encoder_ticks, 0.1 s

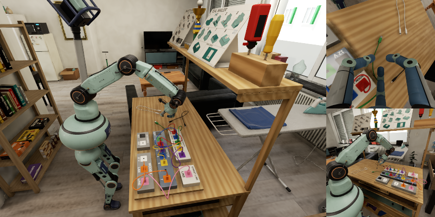R joints 17 48 75 30 79 -58, 525 -35 979, -23 56 -80, 89 46 7, 30, tips 0 -23 146, 20 11 147, -20 12 147. Torso joints 316. Base. Camera 358 -978 1580, 13 86 -50, 99 -15 0
2237,2597,2903,2388,2952,1387,30,0,-23,146,20,11,147,-20,12,147,316,0,0,2048

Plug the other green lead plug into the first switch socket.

2232,2646,2878,2412,2985,1205,30,0,-24,147,20,11,146,-20,12,147,316,0,0,2048
